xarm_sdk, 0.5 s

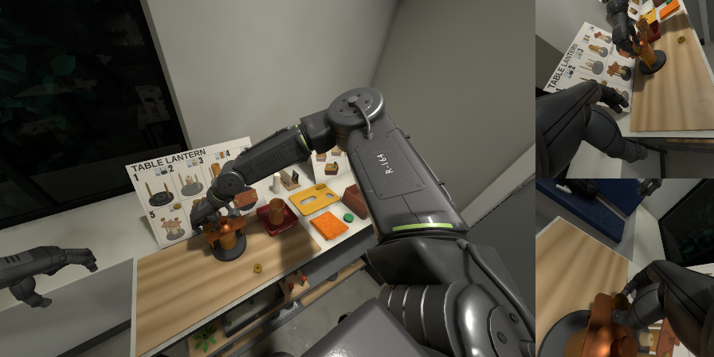R 483 -36 135, 0 -1 -100, 30 95 -1, 10, tips 12 23 104, 13 56 105, 5 37 56, -8 33 51, -17 33 46. L 439 235 206, -1 -1 -100, -52 85 0, 60, tips 13 -3 105, 20 -76 105, 5 -76 105, -9 -34 55, -18 -33 50. Base. Camera 127 -41 590, 67 -37 -64, -49 -87 0
right.set_servo_cartesian([483.4, -35.9, 135.1, -179.7, 0.3, 162.5])
right.set_gripper_position(109)
right.move_thumb(11.9, 23.5, 104.2)
right.move_index(13.1, 56.2, 105.0)
right.move_middle(5.2, 36.7, 55.8)
right.move_ring(-7.9, 33.3, 50.6)
right.move_little(-17.3, 33.2, 45.7)
left.set_servo_cartesian([439.5, 234.7, 205.6, -179.9, -0.4, -148.4])
left.set_gripper_position(635)
left.move_thumb(12.9, -2.9, 104.9)
left.move_index(19.8, -75.9, 105.3)
left.move_middle(4.9, -75.5, 105.4)
left.move_ring(-8.7, -33.5, 55.0)
left.move_little(-18.2, -32.8, 50.0)
base.move(0.0, 0.0, 0.0)

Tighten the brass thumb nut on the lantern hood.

right.set_servo_cartesian([482.6, -35.2, 136.0, -180.1, -0.2, 141.9])
right.set_gripper_position(0)
right.move_thumb(14.1, 36.2, 100.6)
right.move_index(14.6, 43.7, 101.4)
right.move_middle(5.3, 37.7, 52.3)
right.move_ring(-7.9, 34.3, 48.2)
right.move_little(-17.8, 35.0, 43.1)
left.set_servo_cartesian([440.0, 235.9, 205.3, -179.9, -0.4, -148.4])
left.set_gripper_position(639)
left.move_thumb(13.0, -3.0, 104.9)
left.move_index(19.6, -76.3, 105.0)
left.move_middle(4.9, -75.8, 104.5)
left.move_ring(-8.7, -33.7, 54.3)
left.move_little(-17.9, -32.8, 50.0)
base.move(-0.1, -0.1, 0.0)
